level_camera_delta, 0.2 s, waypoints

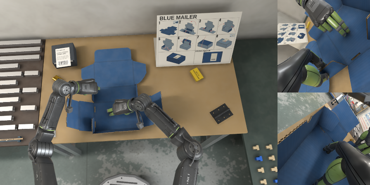R -94 1275 366, -4 99 17, -100 -2 -9, 96, tips 15 -10 124, 24 103 125, 7 101 125, -10 40 66, -22 39 60. L -241 1232 470, -2 95 32, -100 0 -8, 0, tips 15 -38 124, 23 -51 126, 6 -52 124, -10 -41 57, -22 -41 52. Base. Camera 1290, 0 94 35, 100 0 0

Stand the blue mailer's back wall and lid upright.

R502519499499500498498t502505502i499499501m499506501r500500500l500500500 L501490483513500501500t502488496i498508497m499503499r499499499l500499499 B500500500
